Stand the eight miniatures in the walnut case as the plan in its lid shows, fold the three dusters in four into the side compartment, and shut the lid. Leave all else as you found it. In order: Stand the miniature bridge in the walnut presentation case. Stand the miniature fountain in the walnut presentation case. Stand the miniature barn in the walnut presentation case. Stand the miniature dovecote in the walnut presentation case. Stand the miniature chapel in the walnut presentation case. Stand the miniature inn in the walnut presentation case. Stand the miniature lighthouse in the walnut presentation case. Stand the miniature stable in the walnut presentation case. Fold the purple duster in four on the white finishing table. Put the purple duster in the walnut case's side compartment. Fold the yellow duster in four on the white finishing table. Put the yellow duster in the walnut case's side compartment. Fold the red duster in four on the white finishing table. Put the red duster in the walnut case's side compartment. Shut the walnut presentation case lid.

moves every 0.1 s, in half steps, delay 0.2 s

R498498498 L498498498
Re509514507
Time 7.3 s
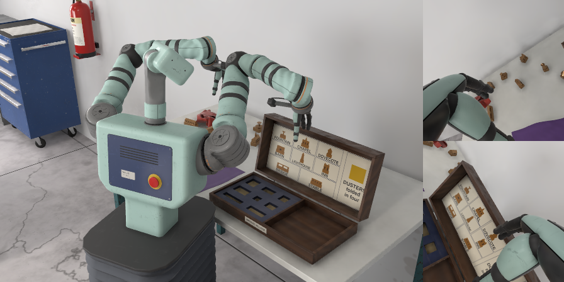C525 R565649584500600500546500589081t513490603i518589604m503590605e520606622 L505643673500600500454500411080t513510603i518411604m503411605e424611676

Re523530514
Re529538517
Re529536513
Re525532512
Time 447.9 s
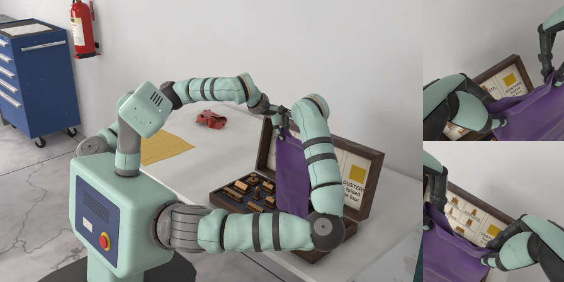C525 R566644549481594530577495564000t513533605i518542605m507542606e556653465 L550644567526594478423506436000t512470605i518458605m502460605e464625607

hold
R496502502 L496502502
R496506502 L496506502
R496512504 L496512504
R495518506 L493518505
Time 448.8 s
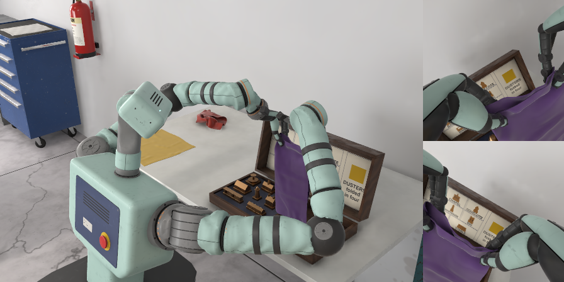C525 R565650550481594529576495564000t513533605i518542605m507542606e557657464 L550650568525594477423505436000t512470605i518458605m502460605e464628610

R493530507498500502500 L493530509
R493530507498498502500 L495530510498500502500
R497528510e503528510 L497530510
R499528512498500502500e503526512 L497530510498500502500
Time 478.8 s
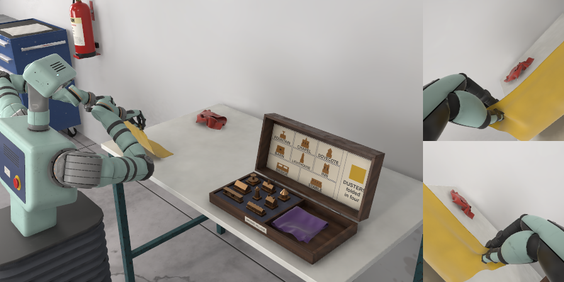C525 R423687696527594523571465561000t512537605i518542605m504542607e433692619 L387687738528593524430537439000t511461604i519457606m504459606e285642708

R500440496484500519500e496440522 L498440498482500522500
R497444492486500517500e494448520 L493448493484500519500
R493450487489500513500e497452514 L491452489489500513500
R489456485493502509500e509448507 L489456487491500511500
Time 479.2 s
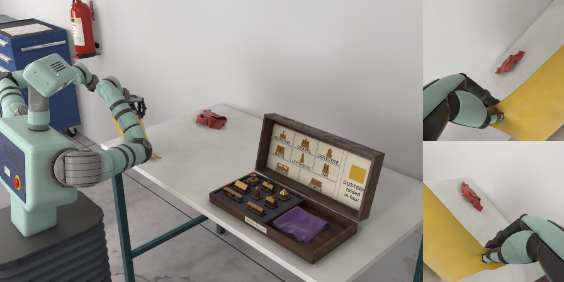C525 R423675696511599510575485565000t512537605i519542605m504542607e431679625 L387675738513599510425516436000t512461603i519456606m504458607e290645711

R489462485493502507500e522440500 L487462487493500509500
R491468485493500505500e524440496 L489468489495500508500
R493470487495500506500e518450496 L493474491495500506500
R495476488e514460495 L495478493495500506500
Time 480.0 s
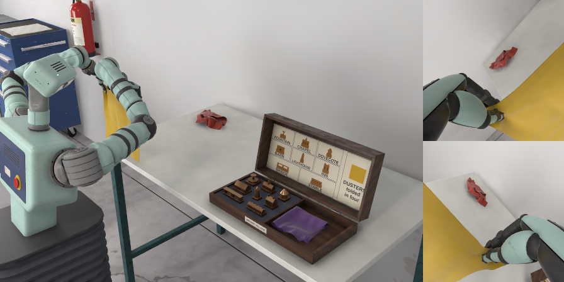C525 R419663693503600503576496565000t512538605i519542605m504542607e437659624 L383664734503600502424504435000t511461603i519456606m504458607e294643713

hold
hold
hold
hold
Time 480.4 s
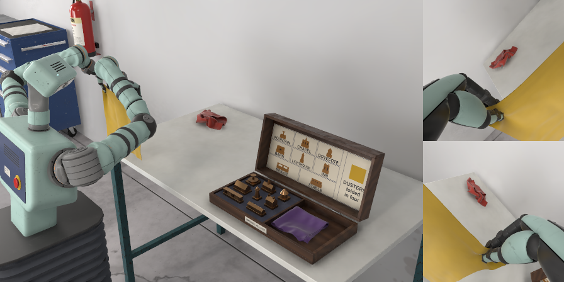C525 R419663693503600503576496565000t512538605i519542605m504542607e437659624 L383663734503600502424504435000t511461603i519456606m504458607e294643713

R501500494500500500500
hold
hold
hold
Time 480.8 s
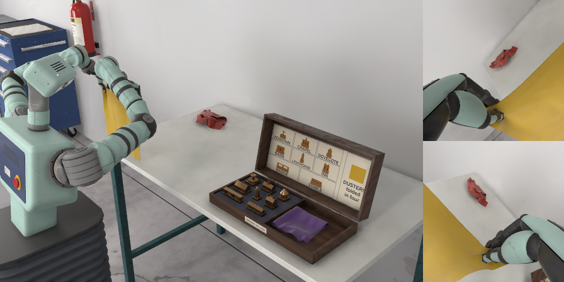C525 R419663693503600503575496565000t512538605i519542605m504542607e437659624 L383663734503600502424504435000t511461603i519456606m504458607e294643713

hold
hold
hold
hold
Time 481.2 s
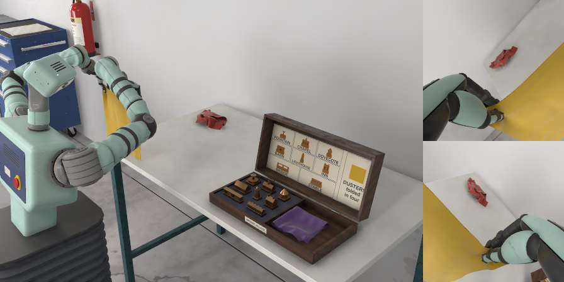C525 R419663693503600503575496565000t512538605i519542605m504542607e437659624 L383663734503600502424504435000t511461603i519456606m504458607e294643713

hold
hold
hold
hold
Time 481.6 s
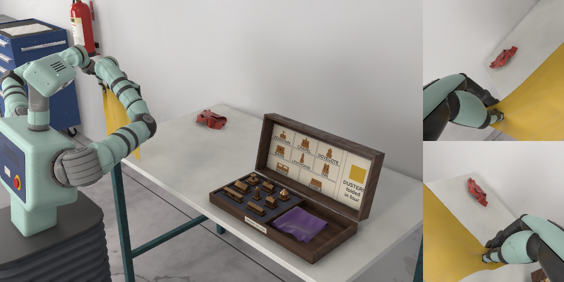C525 R419663693503600503575496565000t512538605i519542605m504542607e437659624 L383663734503600502424504435000t511461603i519456606m504458607e294643713

R500504496e502498500 L500502498
R502510496498502502500 L500506498500500502500
R505516494 L500512498498500504500
R504520496498500504500e506510497 L502518500498500504500
R508526501496500504500e506510497 L508524503
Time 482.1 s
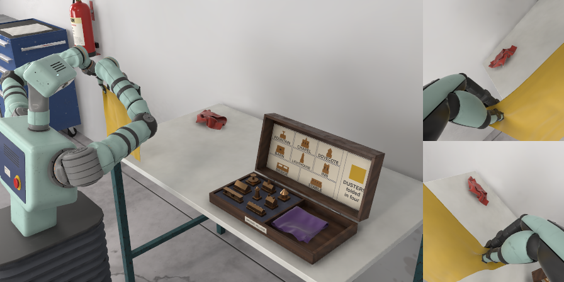C525 R419665693502600502576498565000t512538605i519542605m504542607e438659623 L383665734502600501424502435000t511461603i519456606m504458607e294644713

R514528503e506512497 L511526507500500502500
R517528508e506512497 L515524511
R521524512e506508497 L517522514
R521524512e506506497 L519522514500500500500
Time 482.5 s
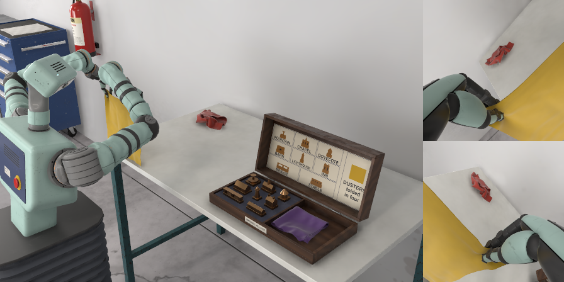C525 R421671694500600499576501565000t512538605i519542605m504542607e440660622 L386671736500600500424500435000t511461603i519456606m504458607e296647715

R521524512e509502495 L519522516
R523524512e509498495 L519522516
R523524514e506498497 L519522514
R521522514e502504498 L519522514
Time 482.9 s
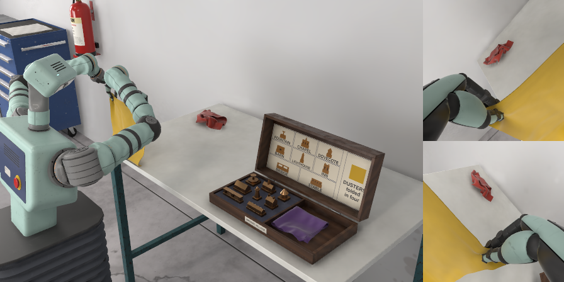C525 R426677698500600499576501565000t512538605i519542605m504542607e442660621 L390677740500600500424500435000t511461603i519456606m504458607e301651717

R521522512 L517522514
R521522510 L517518514
R519520510 L515516511
R515516507 L511512509
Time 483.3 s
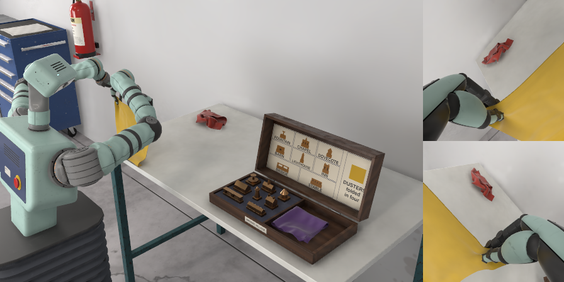C525 R430682701500600499576501565000t512538605i519542605m504542607e442661621 L394682743500600500424500435000t511461603i519456606m504458607e304655719

R512512505 L509510507
R510508503 L508508505
R508506501 L506504503
L502500500
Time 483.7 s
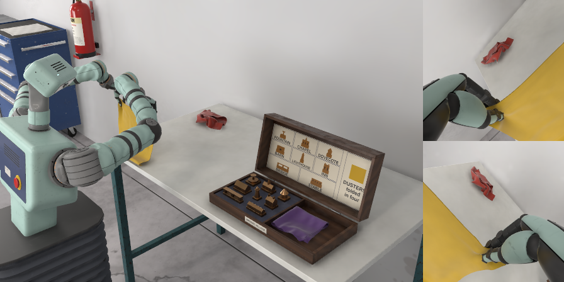C525 R432685704500600499576501565000t512538605i519542605m504542607e441663622 L397685745500600500424500435000t511461603i519456606m504458607e307657720

hold
L498498498
hold
R502500496
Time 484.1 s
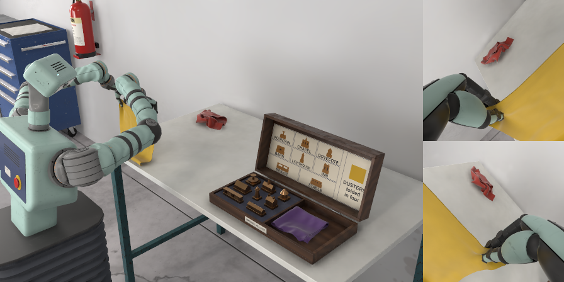C525 R432685704500600500576501565000t512538605i519542605m504542607e441663622 L397685746500600500424500435000t511461603i519456606m504458607e307658720

hold
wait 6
R504502498 L502500500
R508506501 L504504502
R510512503 L507508507
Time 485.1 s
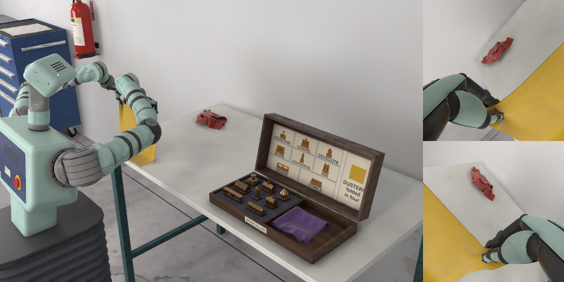C525 R433685704500600500576501565000t512538605i519542605m504542607e441663622 L397685746500600500424500435000t511461603i519456606m504458607e307658720

R513516507 L509512509
R517520510 L513516511
R519522512 L515520513
R521526514 L515522515
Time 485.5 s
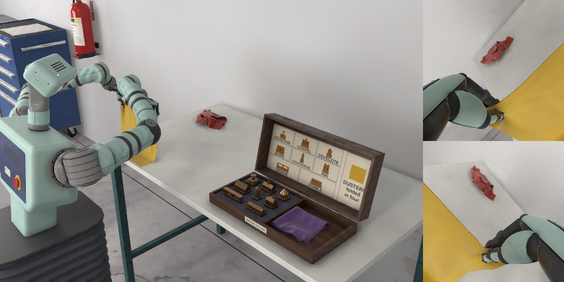C525 R435688706499600499576501565000t512538605i519542605m504542607e440664622 L399688748500600500424500435000t511461603i519456606m504458607e310660721

R521526514 L517522516
R521526514502500498500 L517524516
R521526512502500496500 L517524516502500498500
R521526512504500496500 L517522516502500496500
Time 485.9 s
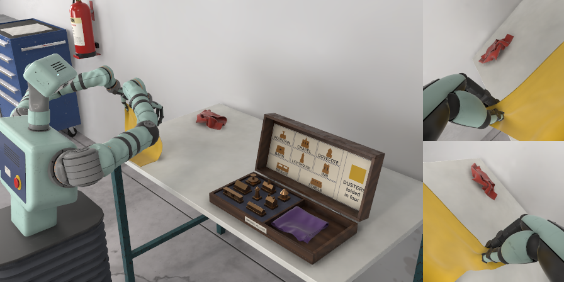C525 R438694710499600499576501565000t512538605i519542605m504542607e438665623 L403694752500600500424500435000t511461603i519456606m504458607e314664722

R521526514505500494500 L517522516504500496500
R521526514505500494500 L517524516504500496500
R519526512505500494500 L515524515505500494500
R515528507507500493500 L513526511507500493500
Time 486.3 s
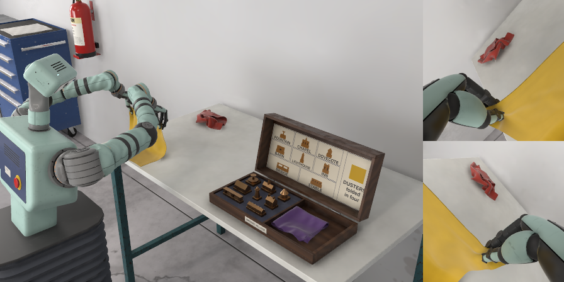C525 R443699714501600501576498565000t512538605i519542605m504542607e436667624 L407699756502600501424502435000t511461603i519456606m504458607e317669722

R510530505509500489500 L507528507509500491500
R501530494511500487500 L494528497511500489500
R487530485513500485500 L483526488513500485500
R480528478514500483500 L478524480513500485500
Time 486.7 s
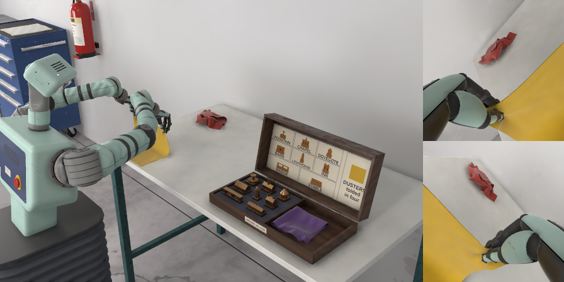C525 R445706717507600506576491565000t512538605i519542605m504542607e437671623 L409706758507600506424509435000t511461603i519456606m504458607e316673721

R478524474511500485500 L474520478513500485500
R476522474511500487500 L474518478511500487500
R476520474511500487500 L474518478511500487500
R476518474509500487500e509522489 L472516475511500487500
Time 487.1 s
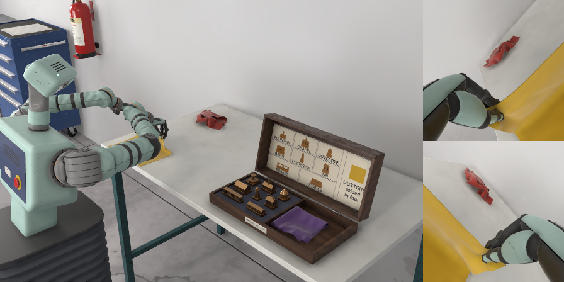C525 R441712713518597516574476563000t512537605i519542605m504542607e441679619 L405712755518597516426524437000t511461603i519457606m504458607e305676719

R474518474509500487500e505520490 L470516475509500489500
R474518474509500489500 L472516475509500489500
R474518474511500489500 L472514475511500489500
R474518474511500487500 L472516473511500489500
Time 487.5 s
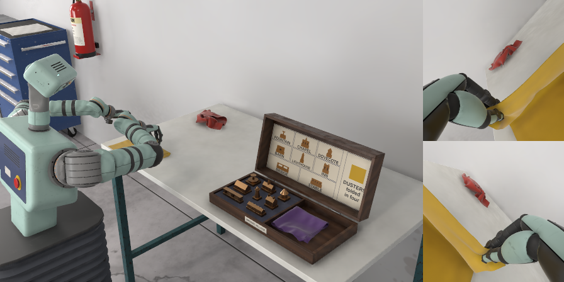C525 R435716709527594523571465561000t512537605i519542605m504542607e442684617 L399716750526594523429535439000t511461603i519457606m504458607e296678716

R474518474509500487500 L472516473511500487500
R474518474509500489500 L472516475511500487500
R474516474509500489500 L472514475509500489500
R474516474509500489500e493522493 L474514476509500489500
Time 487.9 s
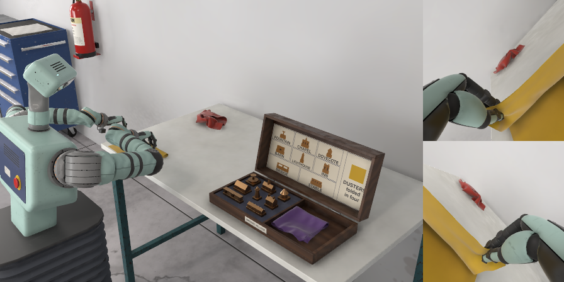C525 R430720704535589530568454558000t512537605i519541605m504542607e441691614 L394719746535589530433546442000t512461603i519457606m504459607e288684711

R476516474509500489500e492520495 L474514476511500489500
R478512478509500489500 L476512478509500491500
R480512480507500491500 L480510482507500493500
R485510483505500492500 L483508484507500493500
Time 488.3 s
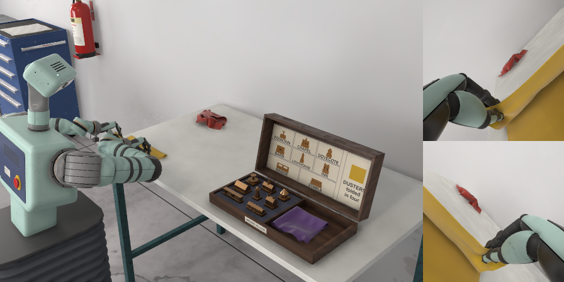C525 R425723699542583536564445554000t512537605i519541605m504542607e440696613 L389723741542584536437555446000t511461603i519457606m504459607e281691704

R487508485505500494500 L485506487507500493500
R491504487505500494500 L489504489
R493502489 L491502491502500496500
R497500494502500498500 L494498495502500498500
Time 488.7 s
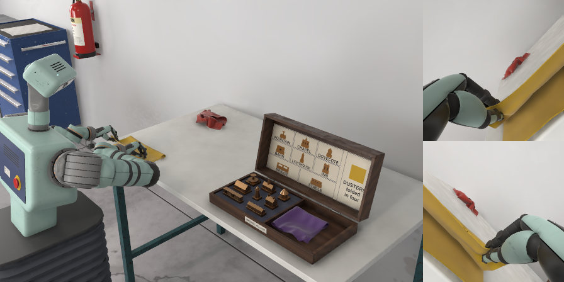C525 R421725696546580539560440552000t512537605i519541605m504542607e438700612 L385725738546580539440560448000t511461603i519457606m504459607e278696699

hold
hold
Rt504530485 Lt505477488
R500498496t503522490i497486493m500492495 Lt504484492i497515493m500508495
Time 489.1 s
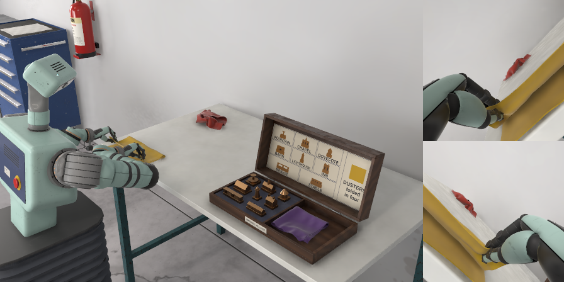C525 R421726696547579540560438551000t512537605i519541605m504542607e438700611 L385726738547579540440561449000t511461603i519457606m504459607e277697698

Rt502507497i499497498m499499498 L498496496t502496498i498505497m500500497
Rt501496499i499504500m499504499 Lt501506501i499497500m500495499
R500498496t501495499i499506500m500505499 Lt501507501i498497499m500495499
Rt501495499i498504500m500504499 Lt501509502i499498499m500496499
Rt501496499i499503499 Lt500506501i499499499
